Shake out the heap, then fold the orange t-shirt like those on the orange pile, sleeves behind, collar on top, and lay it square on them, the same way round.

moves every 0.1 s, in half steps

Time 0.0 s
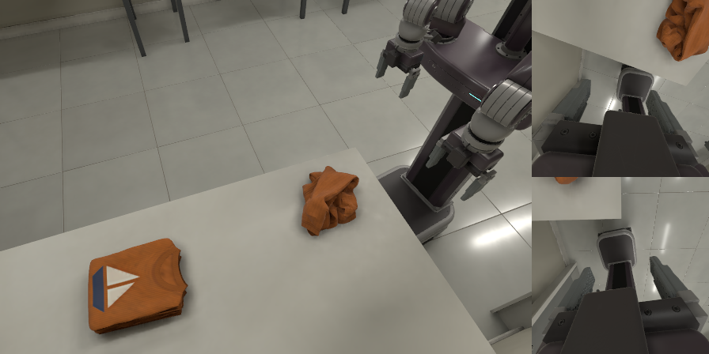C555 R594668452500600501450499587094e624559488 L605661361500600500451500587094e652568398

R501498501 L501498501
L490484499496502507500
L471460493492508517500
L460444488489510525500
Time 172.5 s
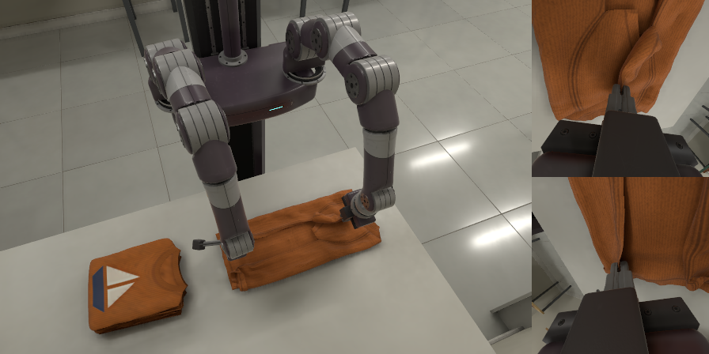C555 R473729356481588543529547416003e470618362 L560727373490595529468469590003e554613391

hold
hold
hold
R500498500500500500506 L500498500500500500510
R500496500501500499515 L501498499500500500516
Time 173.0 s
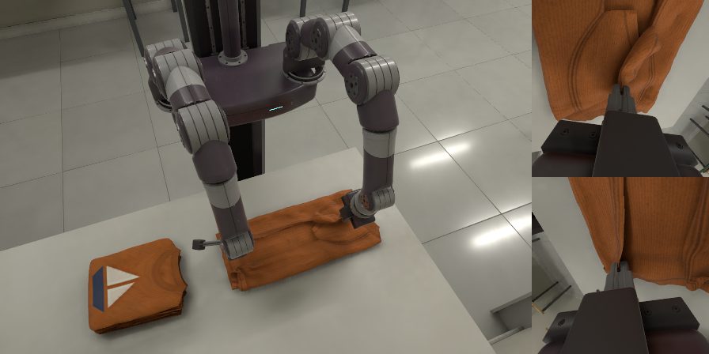C555 R473729356481588543529547416008e470618362 L560727373490595529468469590011e554613391

R500496500 L501496499
R501494496499500499504 L503496497500500500504
R509490478493500496500 L510492477491500498500
R512482463484500494504 L516484455483500492503
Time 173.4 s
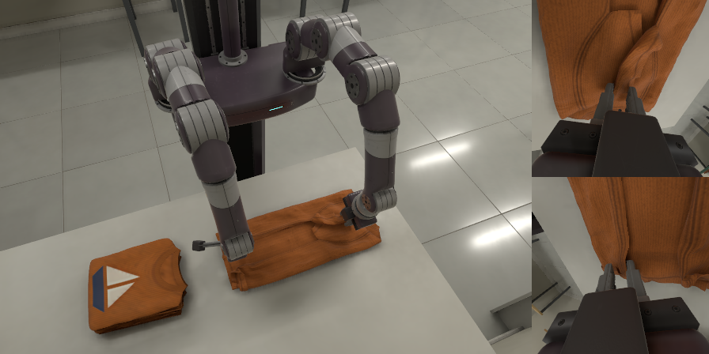C555 R474728353482589541530545416022e469617362 L561727371490596527467472590023e554613391

R512470465477500490500 L512470463475500491500
R507458477471500487504 L505458486473500492503
R505450483467500486500 L501450496471500490500
R505448486467500486500 L501450499474498490500
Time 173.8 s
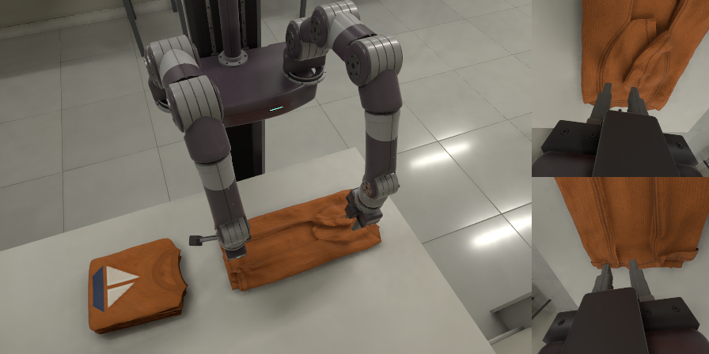C555 R476720347491597522533523408030e467604366 L563719365497600507466492594029e552602395

R502450489478500491500 L501454511485486492500
R501452490488500495503 L500456527494472497504
R500456492496500496500 L499456534500468500500
R500454492497500497500 L499456537501466501500
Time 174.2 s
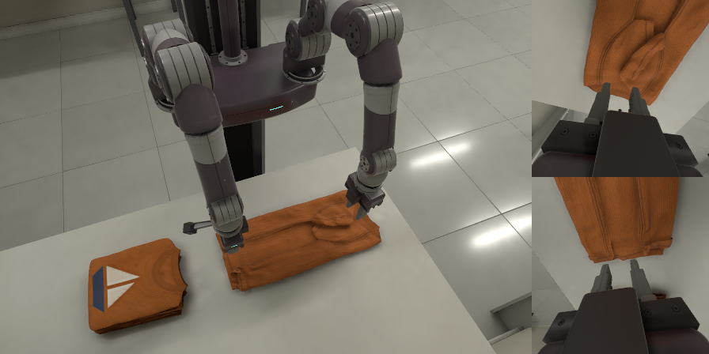C555 R477710344496599510534511406033e464593371 L563709369500600500451500587033e551591402

R498452493496500499500 L499456537500466500500
R498452493494500497503 L499454537501466499503
R498454493494500497500 L498454536503466500500
R498454493494500497500 L498456536501466501500
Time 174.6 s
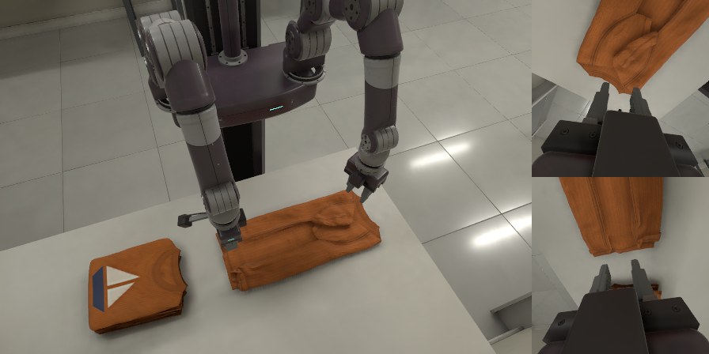C555 R476701342498600506534507406036e462585376 L563700376500600500432501573037e550581410

R501454493494500497500 L499456534500466500500
R501454493496500499504 L501456535500466500503
R498454493496500499500 L499456537501466501500
R498456493494500497500 L499458534501468501500
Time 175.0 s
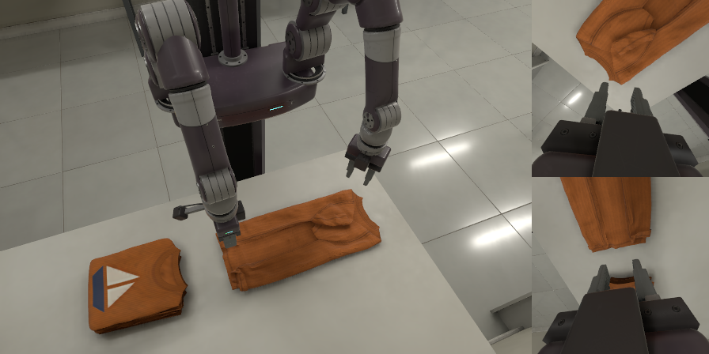C555 R476690340499600502534502406040e460579381 L563690384500600500414500550040e548573419

R500472497 L498474520500480500500
hold
L499500501503500500500
hold
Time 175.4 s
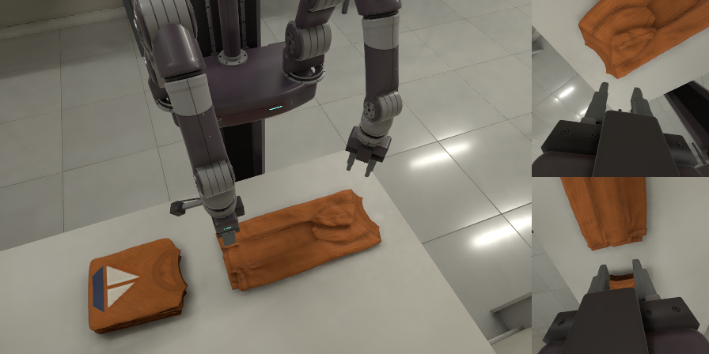C555 R477687340500600500534500406040e459577382 L563687387500600500409500542040e547571422

hold
R497498503
hold
R497498503
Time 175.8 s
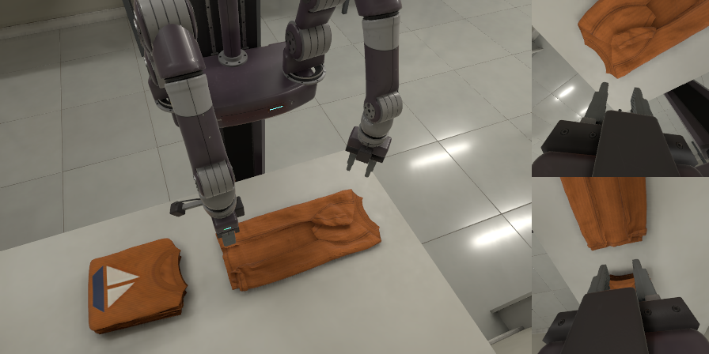C555 R476687340500600500534500406040e459577382 L563687387500600500410500543040e547571422

R497498503 L500496503
R497498503
hold
hold
hold
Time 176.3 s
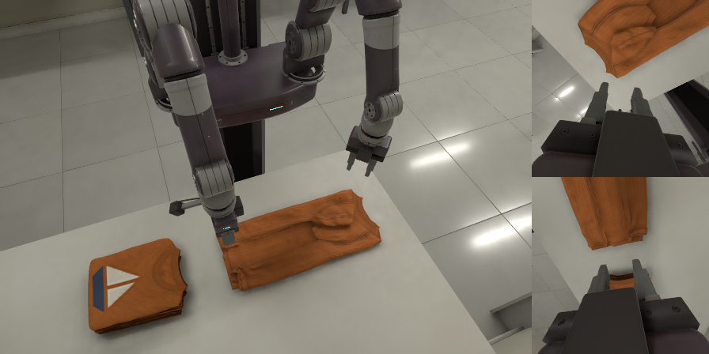C555 R476687340500600500534500406040e459577382 L563686387500600501410500543040e547571422

B500499503
B502497512
B505495526
B507492539
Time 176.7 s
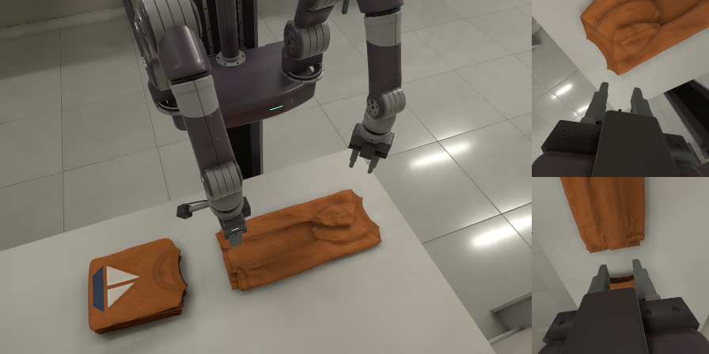C555 R482686338500600500539500408040e461577380 L566686390500600500407500538040e547571423

L499500499 B509490550
B511488559
B513486567
B513485571
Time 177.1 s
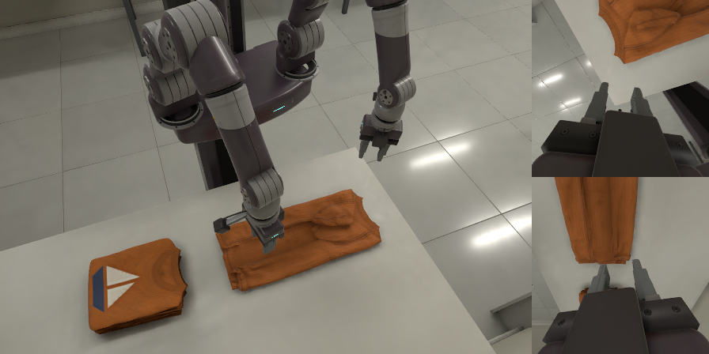C555 R501687334500600500556500417040e472577372 L574686401500600501402500520040e550571430

B514485574
B514486573
B513486569
B511487564
